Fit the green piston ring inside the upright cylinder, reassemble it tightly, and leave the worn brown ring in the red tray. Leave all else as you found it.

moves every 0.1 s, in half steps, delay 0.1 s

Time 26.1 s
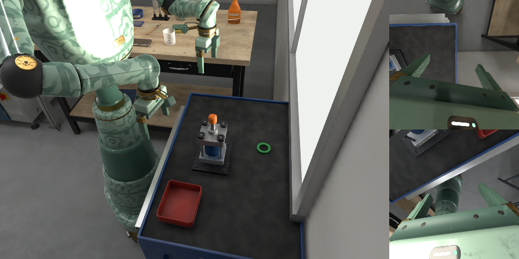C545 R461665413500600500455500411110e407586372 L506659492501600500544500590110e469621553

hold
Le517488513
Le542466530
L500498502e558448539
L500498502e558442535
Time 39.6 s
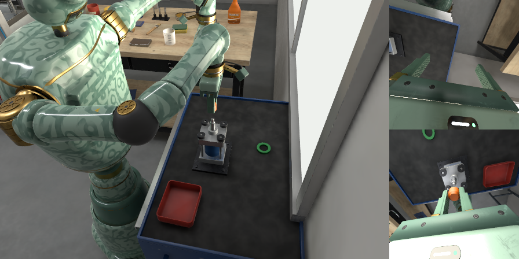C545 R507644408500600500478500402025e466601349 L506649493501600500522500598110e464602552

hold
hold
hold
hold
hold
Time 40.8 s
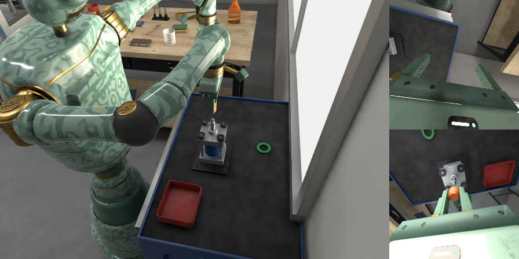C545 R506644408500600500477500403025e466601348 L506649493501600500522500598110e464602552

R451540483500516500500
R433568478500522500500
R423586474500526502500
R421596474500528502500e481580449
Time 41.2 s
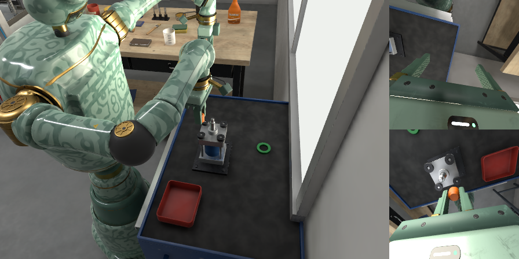C545 R494657404501600500463500407025e464610338 L505649493501600500522500598110e464602552

R423600474500528500500e476586455
R433604476500528500500e474584463
R443608481500530502500e472582470
R455610486500528502500e473580481
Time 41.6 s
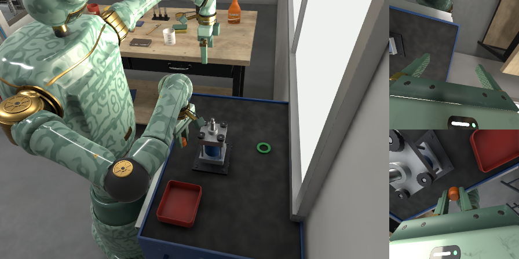C545 R480679399500600500444500417025e458628330 L505648493501600500522500598110e464602552

R468602490500526500500e475572489
R482582495500518500500e480556495
R492558498500512500500
R498538500500506500500
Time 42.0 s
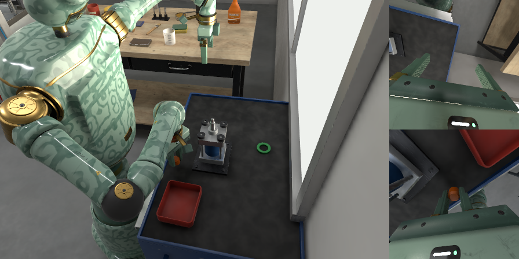C545 R475697397500600500433500426025e454640329 L505648493501600500522500598110e464602552

R500526500
R500514500
hold
hold
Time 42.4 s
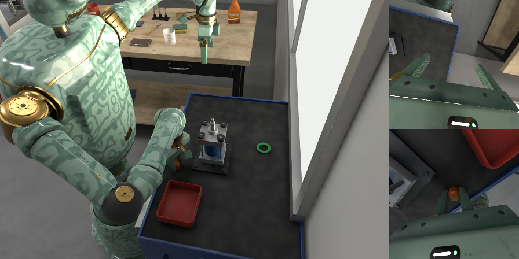C545 R475701398500600500432500426025e453642329 L505648493501600500522500598110e464602552

R500500500500500500517
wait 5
R498498500
hold
hold
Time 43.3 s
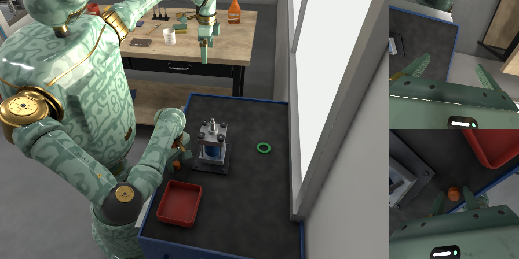C545 R475701398500600500432500426042e453642329 L505648493501600500522500598110e464602552

hold
R500480500500504498500
R500460500500512498500
R500446500500546500500
R500440500500584502500
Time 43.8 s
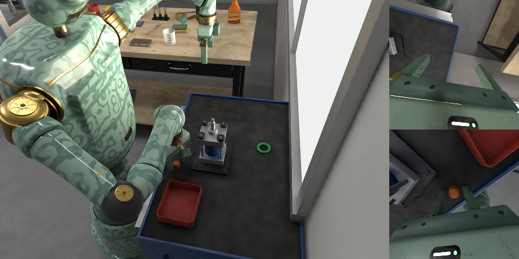C545 R475695398501600500427501431042e454639328 L505648493501600500522500598110e464602552

R502434502500606500500
R504430502500614500500e512478509
R508428502500618500500e514468507
R510430503500620500500e516460509
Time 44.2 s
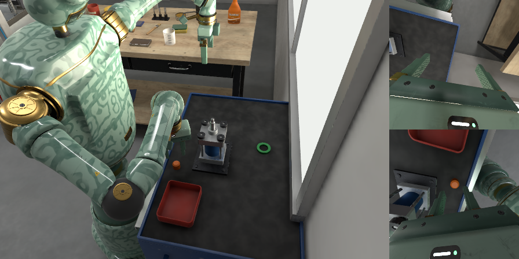C545 R476681398500600500400500501042e456635329 L505648493501600500522500598110e464602552

R514430505500620500500e517460511
R516432507500618502500e519462517
R522434509500620502500e519458519
R525436511500620500488e519452521
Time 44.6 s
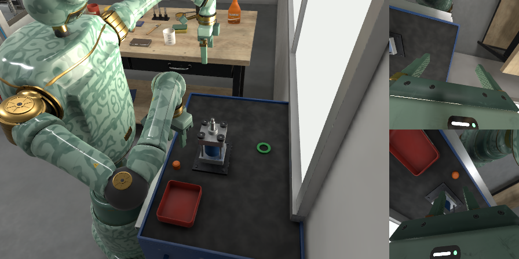C545 R479667399500600500435500576042e459627332 L505649493501600500522500598110e464602552

R533440514498620500500e519450523
R539446516500620500500e519456529
R549454521500618500500e518462533
R555462523500618500500e518466537
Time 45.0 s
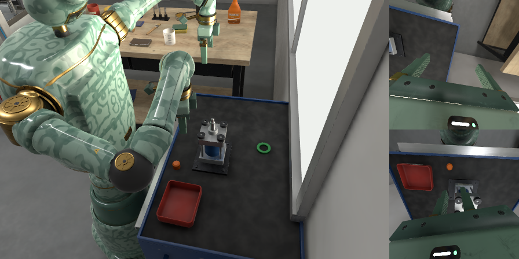C545 R487655402500600500516500599030e463618338 L505648493501600500522500598110e464602552

R559474525500620500500e518472541
R563482525500620498500e518482545
R565490525498618498500e516484547
R565496527500620500500e515490551
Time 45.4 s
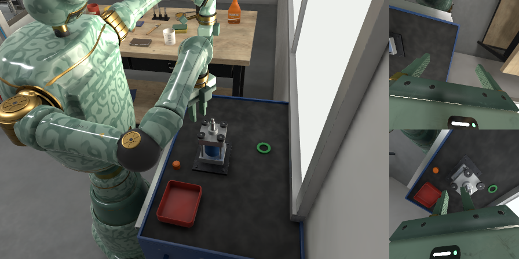C545 R500649407500600500585500552030e467613347 L505649493501600500522500598110e464602552

R565506527500618498500e513498551
R563518525500618498500e513502553
R551532521500612498500e512516547
R537540514500602498500e508522534
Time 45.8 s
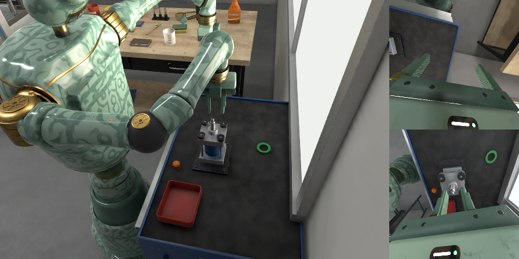C545 R513652413500600500595500470030e470613358 L505648493501600500522500598110e464602552

R520540507500578498500e503524516
R508530502500552498500
R500516500500526498500
R498504500500510500500
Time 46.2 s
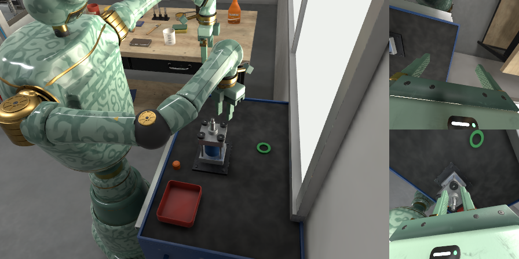C545 R517659414500600500569500428030e470617360 L505648493501600500522500598110e464602552

hold
hold
R498510500
R498524502
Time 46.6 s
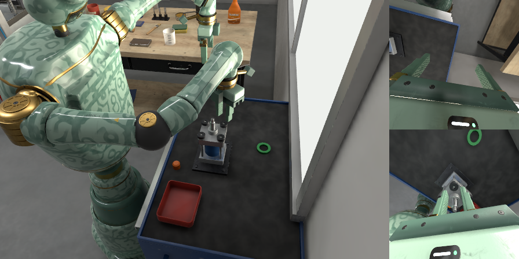C545 R517659414500600500568500426030e470618360 L505648493501600500522500598110e464602552

R500536500
R500540500
R498534500
R498526500
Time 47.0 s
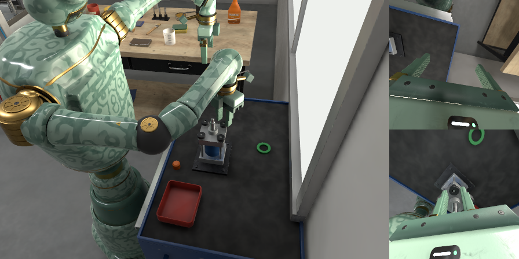C545 R517667414500600500568500426030e470623360 L506649493501600500522500598110e464602552

R498512500
hold
hold
R500500500500500500484
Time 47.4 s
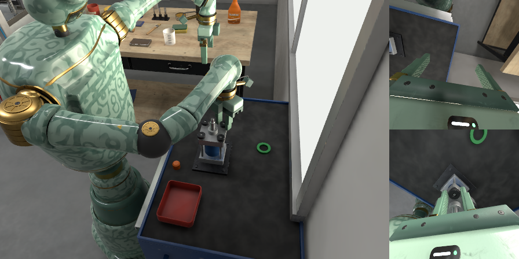C545 R516669414500600500568500426030e470624360 L505648493501600500522500598110e464602552

hold
hold
hold
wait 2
R498500500500484500500
